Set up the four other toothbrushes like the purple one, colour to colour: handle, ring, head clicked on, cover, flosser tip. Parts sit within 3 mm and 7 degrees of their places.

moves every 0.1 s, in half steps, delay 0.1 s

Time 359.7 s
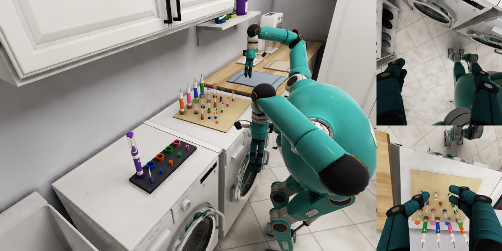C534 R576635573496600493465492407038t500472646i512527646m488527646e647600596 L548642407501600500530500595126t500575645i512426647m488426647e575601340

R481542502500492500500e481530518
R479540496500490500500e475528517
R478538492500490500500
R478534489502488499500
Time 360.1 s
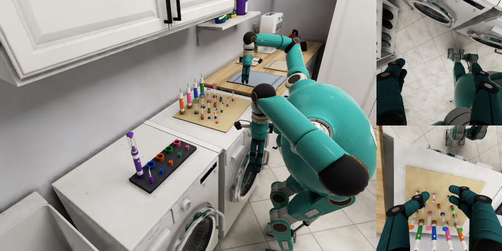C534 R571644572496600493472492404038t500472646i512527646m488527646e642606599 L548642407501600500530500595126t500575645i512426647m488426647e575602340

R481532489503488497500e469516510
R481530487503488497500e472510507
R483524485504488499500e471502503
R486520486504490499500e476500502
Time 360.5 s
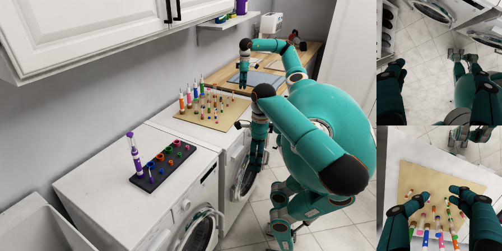C534 R567651569499600496482495402038t500472646i512527646m488527646e635608601 L548642407501600500530500595126t500575645i512426647m488426647e575601340

R488518489504492499500e478502502
R490516490504492499500e480500501
R492512493504492499500e484498500
R495506494e489498499
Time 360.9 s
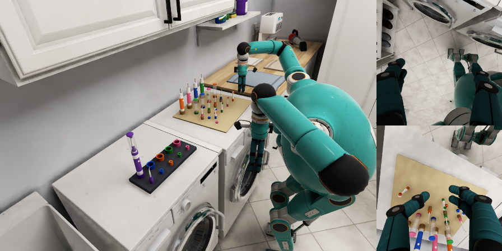C534 R565654567500600499488499401038t500472646i512527646m488527646e631608602 L548642407501600500530500595126t500575645i512426647m488426647e575601340

R496504495502498499500
R499502498
hold
hold
hold
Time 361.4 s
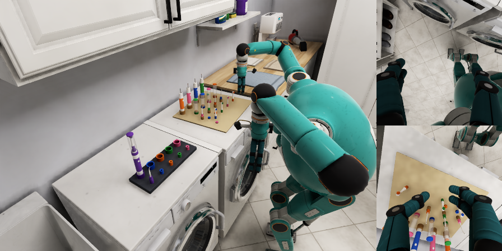C534 R564655567500600500489500401038t500472646i512527646m488527646e630608602 L548642407501600500530500595126t500575645i512426647m488426647e575601340

R500492500501500502500 L500494500e503492500
R502474499e503486500 L502478499500500503500e514468501
R503454500501498502500e501476502 L503458497e520448499
R503446500500500503500e500470500 L503446500501500502500e516440500
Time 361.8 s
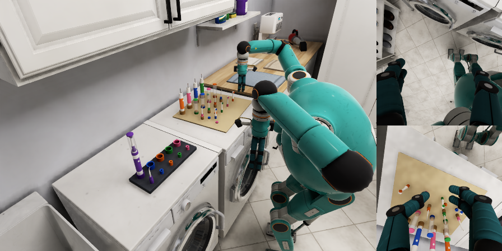C534 R565648567499600501490501401038t500472646i512527646m488527646e630605602 L548637406499600500530501595126t500575645i512426647m488426647e578595340

R500448500e497472500 L503448500501500502500e507446499
R500454500500500500500e496474498 L500454500e497454497
R500464500e495476497 L497462500e487462497
R497480500500500497500e495482497 L497478500499500498500e477474498
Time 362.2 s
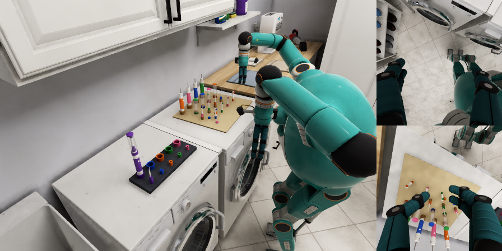C534 R565639567498600500489500401038t500472646i512527646m488527646e630601602 L548627406498600500530500595126t500575645i512426647m488426647e578587339

R496500501499500496500e490498498 L496496501497500497500e476492499
R497510503e493512501 L494506502499500496500
Re496508501 L497504503
R502494499
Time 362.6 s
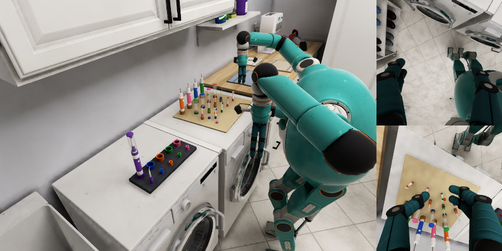C534 R564639567500600500489500401038t500472646i512527646m488527646e629600601 L547627407501600499530500595126t500575645i512426647m488426647e574584339

hold
hold
B505504507
B513510521
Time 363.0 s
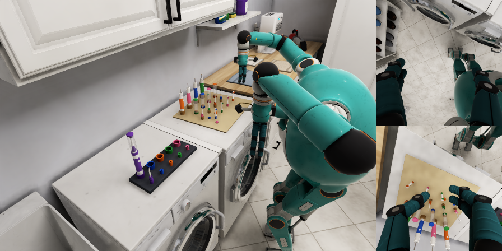C534 R564638566500600500489500401038t500472646i512527646m488527646e629600601 L548626406501600499530501596126t500575645i512426647m488426647e574584339

B522518537
B530525551
B537531561
B539533564
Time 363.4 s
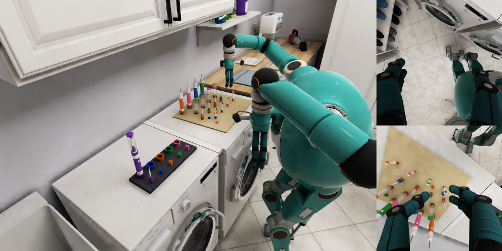C534 R539638552500600500502500400038t500472646i512527646m488527646e604599596 L543626391501600499517501598126t500575645i512426647m488426647e576584330

R499498498 B539533565
B536532562
B532528555
B526521543
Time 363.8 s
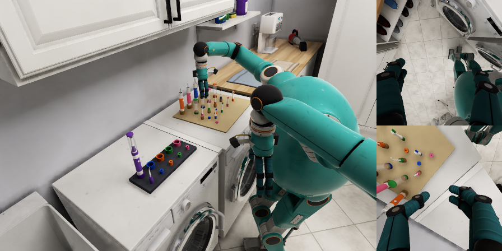C534 R499638519500600500523500403038t500472646i512527646m488527646e548600574 L537626363501600500496500600126t500575645i512426647m488426647e585584309

B517514529
B507506513
hold
hold
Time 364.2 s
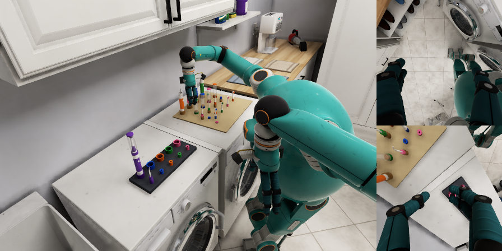C534 R490638509500600500529500404038t500472646i512527646m488527646e536600567 L537626356501600500490500600126t500575645i512426647m488426647e588584304

hold
hold
hold
hold
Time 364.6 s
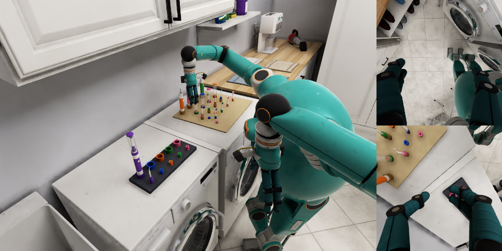C534 R491638510500600500529500404038t500472646i512527646m488527646e537600567 L538626356501600500491500600126t500575645i512426647m488426647e588584304

hold
R497500513
R491500528
R486498550
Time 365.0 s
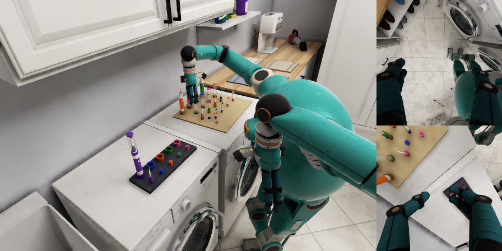C534 R491638512500600500529500404038t500472646i512527646m488527646e538599567 L538626356501600500491500600126t500575645i512426647m488426647e588584304

R478496572
R474494588501502502500
R471494595501506502500
R470492599501506502500
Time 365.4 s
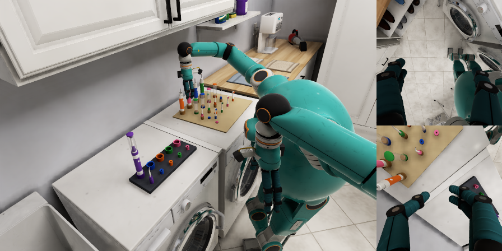C534 R486637528500600499527500404038t500472646i512527646m488527646e545597570 L538626356501600500491500600126t500575645i512426647m488426647e588584304

R469492602501506502500
R472494599503508500500
R475494600503508500500
R474494598
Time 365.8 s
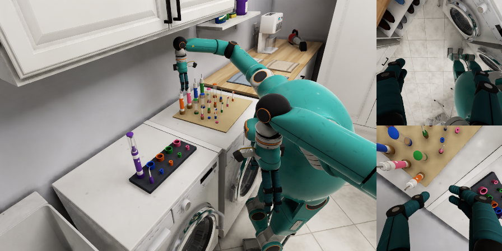C534 R478636553500600499521499402038t500472646i512527646m488527646e549596572 L538626356501600500490500600126t500575645i512426647m488426647e588584304

R474494595501502502500
R477498580
R481506562
R487518538503502500500
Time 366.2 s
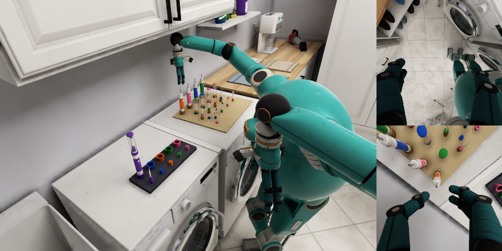C534 R474635570500600499520499402038t500472646i512527646m488527646e547597571 L538626356501600500490500600126t500575645i512426647m488426647e588584304

R494526518
R498522507
R498512501
hold
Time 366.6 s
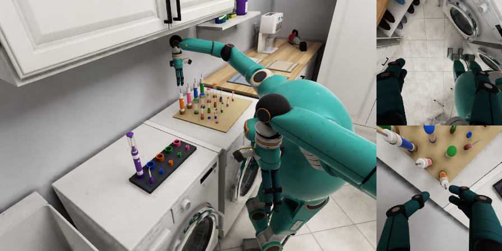C534 R472640574500600500520500402038t500472646i512527646m488527646e546599571 L538626356501600500490500600126t500575645i512426647m488426647e588584304

hold
hold
R504504492
R507510484
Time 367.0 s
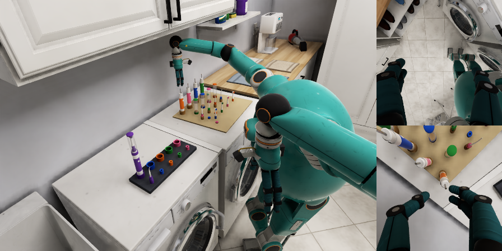C534 R472640574500600500520500402038t500472646i512527646m488527646e546599571 L538626356501600500490500600126t500575645i512426647m488426647e588584304

R508524481
R506538485
R502554493
R499562498
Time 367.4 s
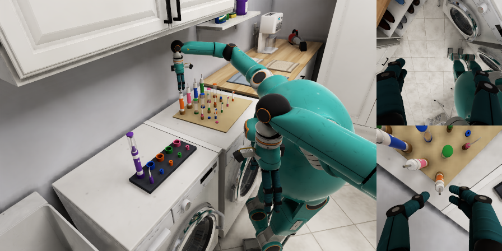C534 R474647570500600500520500402038t500472646i512527646m488527646e548599572 L538626356501600500491500600126t500575645i512426647m488426647e588584304

R500556500
R500544500
R500530500
R500516500
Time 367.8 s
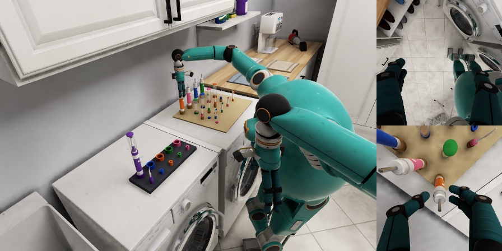C534 R474659570500600500520500402038t500472646i512527646m488527646e549601573 L538626356501600500490500600126t500575645i512426647m488426647e588584304

R500508500
R500506500
hold
hold
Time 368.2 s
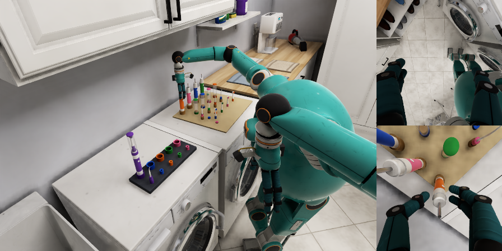C534 R474660570500600500520500402038t500472646i512527646m488527646e549602573 L538626356501600500490500600126t500575645i512426647m488426647e588584304

hold
Rt500505500i500495500m500495500
hold
Rt500505500i500495500m500495500
Rt500505500i500495500m500495500
Rt500505500i500495500m500495500
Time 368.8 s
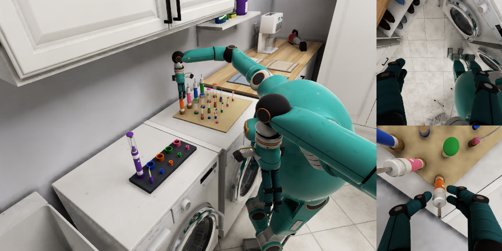C534 R474660570500600500520500402027t500477646i512522646m488522646e549602573 L538626356501600500490500600126t500575645i512426647m488426647e588584304

Rt500505500i500495500m500495500
Rt500501500i500495500m500500501
Ri500495500m500501500
Ri500495500m500500499
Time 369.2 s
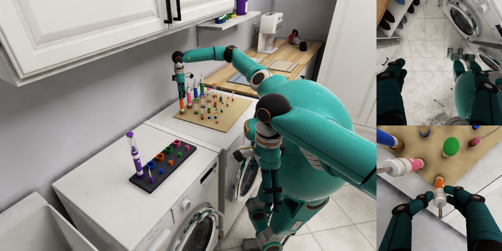C534 R474660570500600500520500402021t500480646i512516647m488520647e549602573 L538626356501600500490500600126t500575645i512426647m488426647e588584304

Rt500503499i500499500m500497499
Rt500507498i500498499m500494499
Rm500495499
R500498500t500507498i500497499m500495499
R500490500i500496498
R500480500m500494498
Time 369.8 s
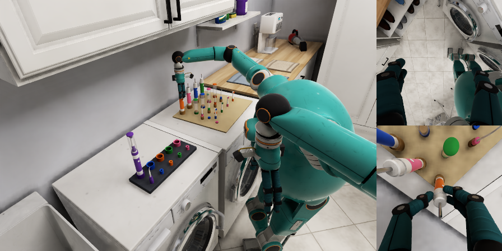C534 R474660570500600500520500402019t500481646i512515647m488519647e549602573 L538626356501600500490500600126t500575645i512426647m488426647e588584304

R500470500
R500470500
R500478500t500507497
R500486500t500508497i500495499m500493498
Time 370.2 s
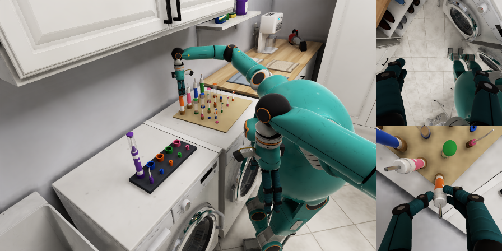C534 R474655570500600500520500402018t500481646i512515646m488519647e549601573 L538626356501600500490500600126t500575645i512426647m488426647e588584304

R500490500t500509497m500492498
R500494500i500495498
hold
R500498500m500492497
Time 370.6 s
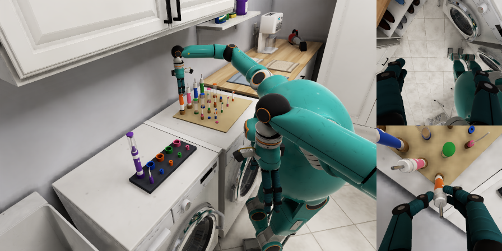C534 R474653570500600500520500402018t500482645i512515646m488519647e549600573 L538626356501600500490500600126t500575645i512426647m488426647e588584304

hold
hold
R500488497
R500476490
